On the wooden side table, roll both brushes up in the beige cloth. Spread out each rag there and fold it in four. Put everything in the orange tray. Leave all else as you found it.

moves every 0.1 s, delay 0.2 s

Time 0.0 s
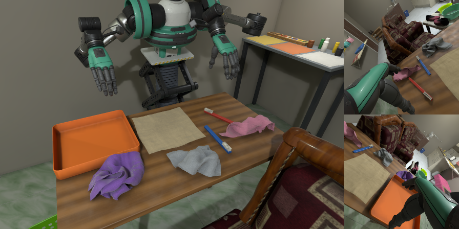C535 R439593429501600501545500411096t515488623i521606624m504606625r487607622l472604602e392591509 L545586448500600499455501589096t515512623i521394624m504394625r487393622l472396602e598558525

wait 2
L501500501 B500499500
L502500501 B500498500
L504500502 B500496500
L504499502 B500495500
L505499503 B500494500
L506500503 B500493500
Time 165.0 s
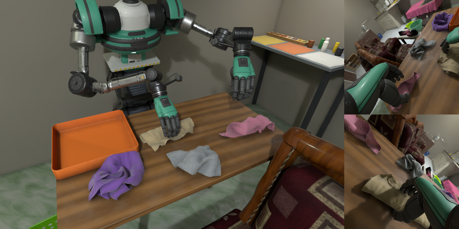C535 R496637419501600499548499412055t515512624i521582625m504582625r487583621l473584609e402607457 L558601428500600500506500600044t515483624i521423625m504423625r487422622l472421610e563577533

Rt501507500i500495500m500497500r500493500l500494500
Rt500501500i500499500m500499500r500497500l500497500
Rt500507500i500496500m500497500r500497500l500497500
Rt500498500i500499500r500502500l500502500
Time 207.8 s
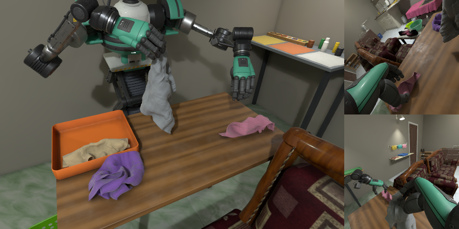C535 R487552412557570543572483432000t516544622i521559624m504558624r487555622l472557609e380573437 L558601428500600500506500600044t515483624i521423625m504423625r487422622l472421610e563577533

hold
hold
hold
hold
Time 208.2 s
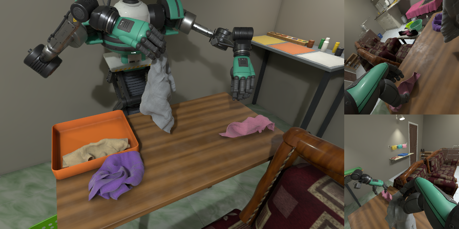C535 R487552412557570543572483432000t516544622i521559624m504558624r487555622l472557609e380573437 L558601428500600500506500600044t515483624i521423625m504423625r487422622l472421610e563577533

hold
hold
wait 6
R501497501 L499499500500499503500t500501500
R501495502 L498499501499498506500i500499500m500499500
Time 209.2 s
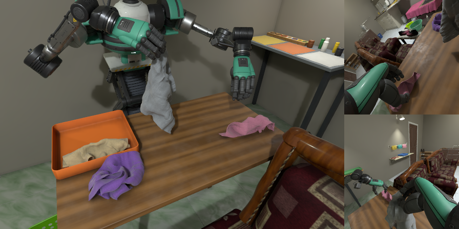C535 R487552412557570543572483432000t516544622i521559624m504558624r487555622l472557609e380573437 L558601428500600500506500600044t515483624i521423625m504423625r487422622l472421610e563577533

R502493504500500499500 L497500501499497509500
R502493505 L496501501499496510500t500501500r500499500l500499499
R503491505501499498500 L495500501499495511500
R503491504 L494499501498495512500i500499500m500499500
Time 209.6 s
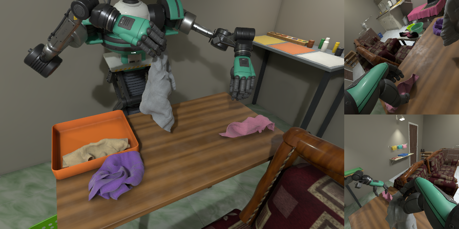C535 R488550413558569543572482432000t516544622i521559624m504558624r487555622l472557609e380572437 L556601429489599499502501600046t515484624i521423625m504422625r487422622l472420610e563578534

R503490504501499498500 L494500501498495513500
R504490505501500498500 L494500502497494513500t500501500r500499500l501499500
R504490506501500498500 L493501502497494514500
R504490506501500498500 L492500502497494514500i500499500
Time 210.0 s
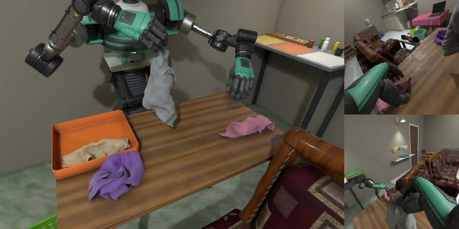C535 R490546415559567545572481433000t516544622i521559624m504558624r487555622l472557609e382572436 L553601429473596495494504600047t515484624i521422625m504422625r487422622l472419609e563581536

R503490506501499498500 L491501501496495514500
R504490505501499498500 L491501501496495514500t500501500m500499500r500499500l500499500
R504490505501499498500 L491501501496494514500
R504490505501500498500 L491501501496494514500
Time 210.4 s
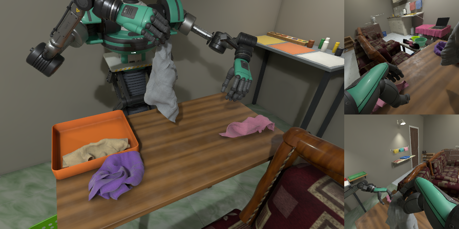C535 R491542417561565546572480433000t516544622i521559624m504558624r487555622l472557609e384571435 L549601429455588487485507599049t515485624i521421625m504421625r487421622l473419609e562585540

R504491506501500497500 L491501501495494513500
R504491506501500497500 L490501501494494513500
R504491506501499497500 L488501501493494514500
R504489506501499497500 L486501501493494514500
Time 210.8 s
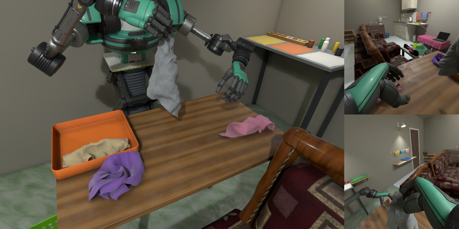C535 R493539419563562547571479433000t516544622i521559624m504558624r487555622l472557609e385571435 L545601429441577477476510596050t515485624i521421625m504421625r487420622l473418609e561589545

R505490506501499497500 L485502500493494514500e494511516
R505490506500499497500 L485502500492493513500
R504491506500500497500 L486502500492493513500
R504491505501500497500 L486501501493494511500
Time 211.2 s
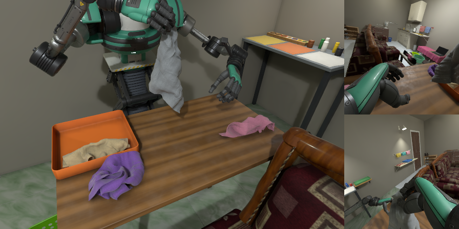C535 R495535421564559549571477434000t516544622i521559624m504558624r487555622l472557609e387570435 L540601429431564466466513593050t515486624i521421625m504421625r487420622l473418609e559593550

R503492504501499497500 L488501500494496509500
R503494503 L491501500494497507500
R502497502500500499500 L494501499496498505500
hold
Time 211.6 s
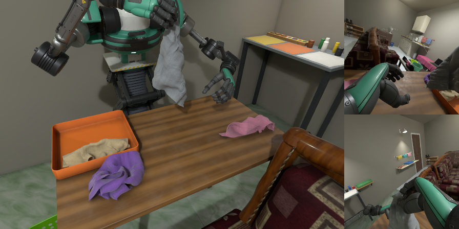C535 R497532423566556550571475434000t516544622i521559624m504558624r487555622l472557609e389570434 L534601428425548454457517589050t515486624i521421625m504421625r487420622l473418609e555598555

L500499500
hold
hold
hold
hold
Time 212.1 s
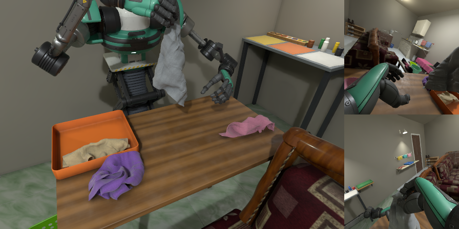C535 R497531423566556549571474434000t516544622i521559624m504558624r487555622l472557609e389570434 L533601428425546453456517588050t515486624i521421625m504421625r487420622l473418609e554599556

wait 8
L493502497498500501500
L485505494496500502500
L478507491495501503500
L476507490494501503500
L475506489495501503500
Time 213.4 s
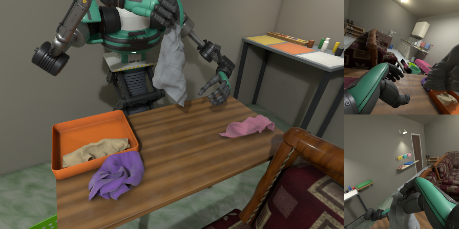C535 R497531423566556549571474434000t516544622i521559624m504558624r487555622l472557609e389570434 L528603426424542451456520587050t515486624i521421625m504421625r487420622l473418609e551602554

L476504490495501502500m500501500r500501500l500501500
L476502490496501502500
L477501491t500499500
L478500491498500502500t501494500i500503500m500501500
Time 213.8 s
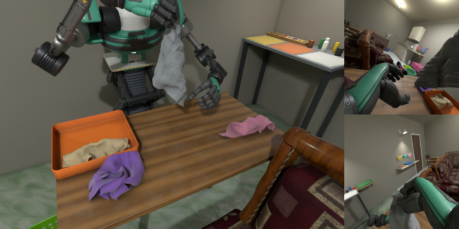C535 R497531423566556549571474434000t516544622i521559624m504558624r487555622l472557609e389570434 L519604422421536450456525587049t515486624i521421625m504421625r487421622l473419609e546607550

L478499491t500498500i500502500r500501500l500501500
L481500492499500501500t500496500i500502500m500502500
L485499494t500502500i500500501m500501500
L492499497i500499500
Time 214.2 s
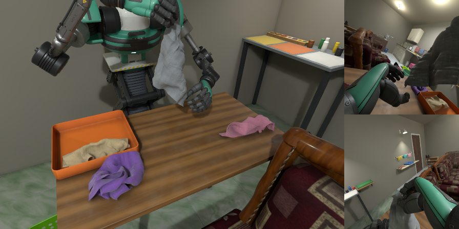C535 R497531423566556549571474434000t516544622i521559624m504558624r487555622l472557609e389570434 L510604418421534449456525586044t515482624i521423625m504422625r487421622l473419609e542610547

L496499499499501500500t500502500
hold
L500500500500500500500
Li500501500
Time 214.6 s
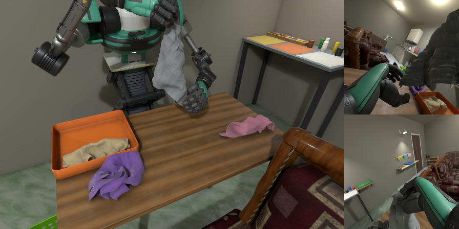C535 R497531423566556549571474434000t516544622i521559624m504558624r487555622l472557609e389570434 L507604417420533450457526586046t515484624i521422625m504423625r487422622l473420609e541610545

hold
L500500501
hold
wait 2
L500500501
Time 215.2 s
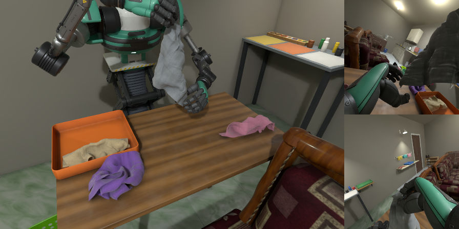C535 R497531423566556549571474434000t516544622i521559624m504558624r487555622l472557609e389570434 L508605417420533450456526586046t515484624i521423625m504423625r487422622l473420609e542610546

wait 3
Lt500499500r500503500l500503500
L501499500t500494500i500503500m500502500
Lt500498500i500502500
Lt500497500
Lt500493499i500504500m500503500
Lt500501500i500501500m500501500r500503500l500503500
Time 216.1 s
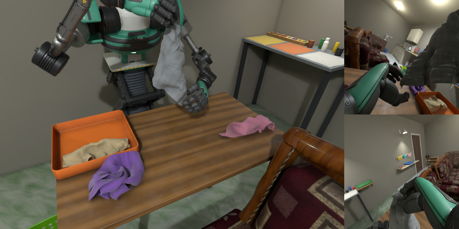C535 R497531423566556549571474434000t516544622i521559624m504558624r487555622l472557609e389570434 L508604417420533450456526586040t515480624i521425625m504425625r487424622l473422609e542610546

Lt500497500i500502500m500502500
L500499500t500501500i500501500m500502500
Lt500497500i500502500m500501500
Lt500499500m500502500r500503500l500503500
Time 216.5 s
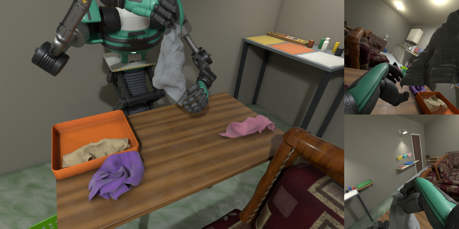C535 R497531423566556549571474434000t516544622i521559624m504558624r487555622l472557609e389570434 L508604417420533450456526586035t515477624i521428625m504428625r487427622l472425609e542610546

L500499501m500501500l500504500
Lt500495499i500503499m500502499r500503500
Lt500501500i501500500m501500500
Lt500496500i500502500m500501500
Lt500493499i500504500m500502500
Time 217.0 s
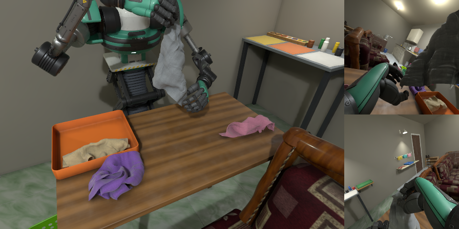C535 R497531423566556549571474434000t516544622i521559624m504558624r487555622l472557609e389570434 L508604417420533450456526586029t515474624i521430625m504429625r487431622l472429609e542610546

Lt500500501i500501500m500501500
Lt500499500i500501500m500501500
Lt500496500i500502500m500502500r500503500l500503500
L500499500t500500501m500504500
Lt500497500i500501500m500501500
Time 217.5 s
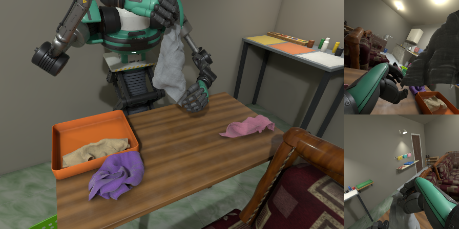C535 R497531423566556549571474434000t516544622i521559624m504558624r487555622l472557609e389570434 L508604417420533450456526586026t515472624i521432625m504431625r487431622l472429609e542610546

Lt500503500m500501500
Lt500497499i499500500r500503500l500503500
L500499501t500494499i500503500m500502500
Lt500499500m500504500
L501499500t500499500i500501500m500501500
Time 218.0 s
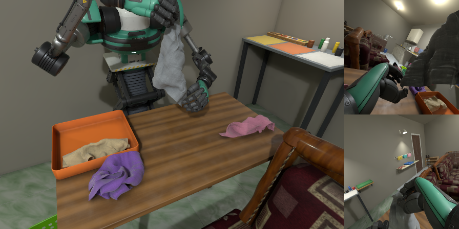C535 R497531423566556549571474434000t516544622i521559624m504558624r487555622l472557609e389570434 L508604417420533450456526586021t515469624i521434625m504433625r487435622l472433609e542610546

Lt500503501i500501500m500501500
Lt500499500
Lt501494499i500503500m500501500
Lt500498500i500503500m500504500r500503500l500503500
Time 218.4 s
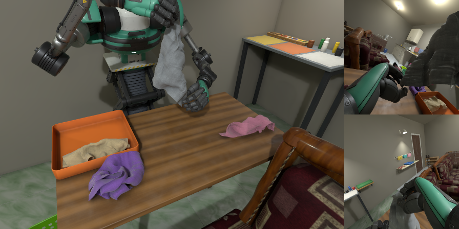C535 R497531423566556549571474434000t516544622i521559624m504558624r487555622l472557609e389570434 L508604417420533450456526586017t515468624i521437625m504435625r487436622l472435609e542610546

Lt500499500i500501500m500501500r500504500l500504500
Lt500496499i500502500m500502500r500505500l500505500
Lt500502500i500499500m500499500r500502500l500501500
Lt500498500i500501500m500501500r500503500l500503500
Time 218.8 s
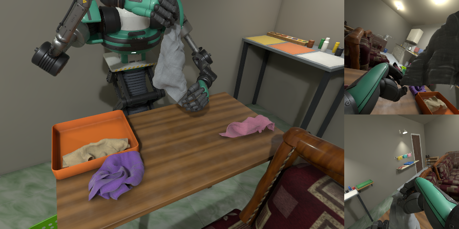C535 R497531423566556549571474434000t516544622i521559624m504558624r487555622l472557609e389570434 L508604417420533450456526586012t516465624i521439625m504438625r487440622l472438609e542610546

Lt499502501i500501500m500502500r500501500l500501500
Lt499499501i500504500m500504500
Lt500501500i500501500m500502500l501500500
Lt500496499i500502500r500502500l501502500
